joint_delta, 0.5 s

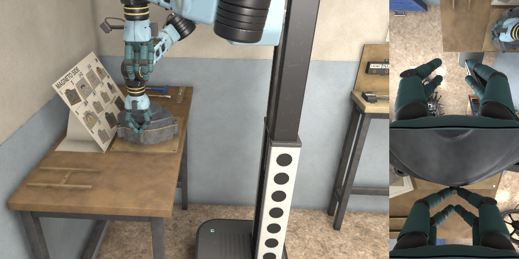R joints 54 -8 -89 56 56 -76 -112, 417 92 943, 0 0 -100, -100 0 0, 8, tips 19 -11 131, 19 13 131, -19 8 131, -19 -7 131. L joints 71 88 -61 132 -84 97 -46, 344 321 1233, 0 -1 -100, 0 -100 1, 44, tips 19 31 131, 19 -30 131, -19 -31 131, -19 30 131. Torso joints 923. Base. Camera 155 1162 1520, 5 -88 -47, -100 -6 0

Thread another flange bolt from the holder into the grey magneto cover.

R499501500501500502500508t500495500i500503500m500509500r500492500 L500500500501500500501501t500500500i500500500m500500500r500500500 B500500500
